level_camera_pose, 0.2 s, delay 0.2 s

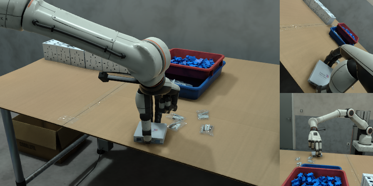R 22 502 850, 1 100 0, 20 0 98, 80, tips 21 13 176, 33 114 178, 9 114 178, -14 61 80, -31 59 72. Camera 529, -1 42 91, 100 2 0
R505625463501600500520500598080t500500500i500500500m500500500r500500500l500500500

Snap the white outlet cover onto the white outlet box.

R505625462501600499520500598065t502531496i499486498m500486498l501500501
